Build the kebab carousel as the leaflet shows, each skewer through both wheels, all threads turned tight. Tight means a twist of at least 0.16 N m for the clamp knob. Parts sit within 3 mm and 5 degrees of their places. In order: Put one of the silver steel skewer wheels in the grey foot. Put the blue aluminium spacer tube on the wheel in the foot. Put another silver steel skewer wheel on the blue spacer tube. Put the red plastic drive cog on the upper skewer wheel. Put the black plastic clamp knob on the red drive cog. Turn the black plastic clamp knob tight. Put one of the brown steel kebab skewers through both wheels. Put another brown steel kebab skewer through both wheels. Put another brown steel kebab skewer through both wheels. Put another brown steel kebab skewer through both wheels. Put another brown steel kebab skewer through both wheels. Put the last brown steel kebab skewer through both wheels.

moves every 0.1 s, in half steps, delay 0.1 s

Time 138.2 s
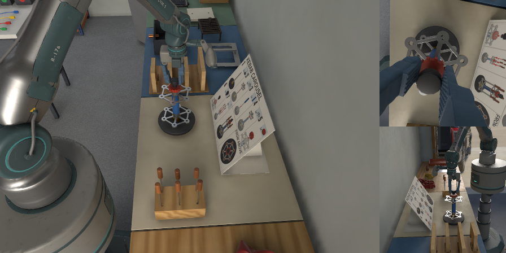C549 R490679465502600505599498487032e449549405

R494502481500532504500
R493502483498532504500
R493502483498526504500
hold
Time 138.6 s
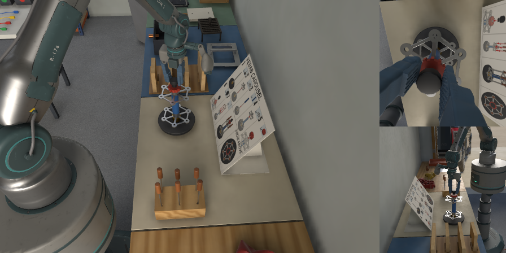C549 R490679464504600505594498465032e448548404

hold
hold
R497502492
R497504494
R498504496
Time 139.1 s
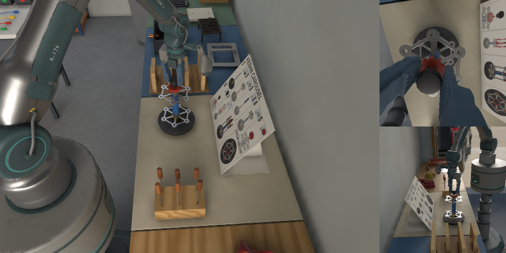C549 R490679465503600505593499464032e449548405

R499504494
hold
hold
R495502490
